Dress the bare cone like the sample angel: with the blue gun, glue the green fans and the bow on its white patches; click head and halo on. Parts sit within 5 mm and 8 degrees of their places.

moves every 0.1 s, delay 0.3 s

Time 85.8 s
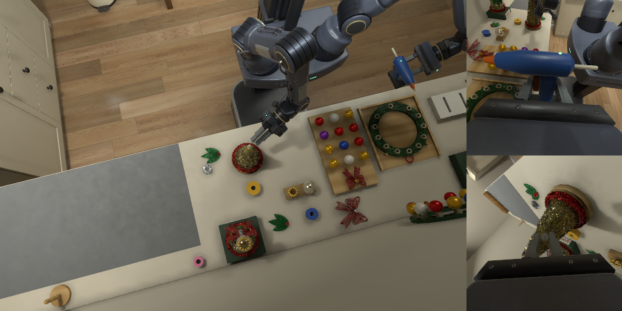C577 R517774331433549444570567475020e537670366 L653750393421557476470500595042e660663449

R503497505
R500499502
hold
hold
hold
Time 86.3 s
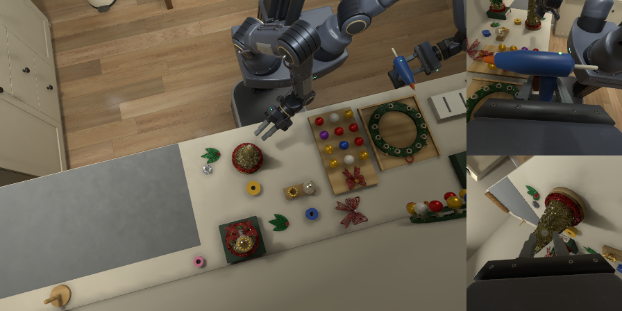C577 R521771335433549444570567475035e539667369 L653750393421557476470500595042e660663449

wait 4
R490498500501501497500
R480497499502502494500
R469496498504504489500
R462495498505505486500
R458495497505505484500
R457496497506505484500
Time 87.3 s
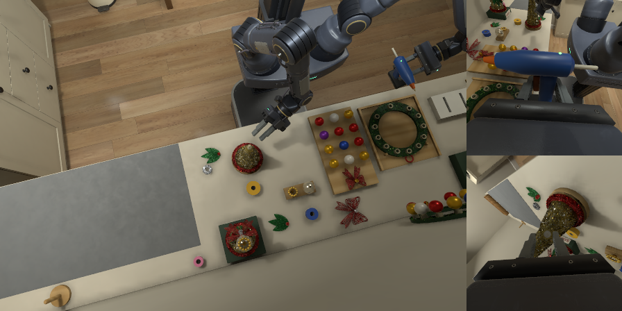C577 R517771335434553446572565475035e534665369 L653750393421556476470499595042e660663449

R461499497505504484500
R463502496504503483500
R467506496503502482500
R471510495503502482500
R477514495502501482500
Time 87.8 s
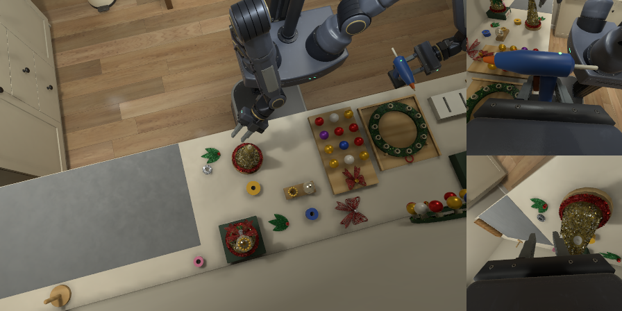C577 R497769333448574457585545474035e504655380 L653750393421556476470500595042e660663449

R481518495500500482500
R485519496499499483500
R490519497499499485500
R494515497499499489500
R497509499499499493500
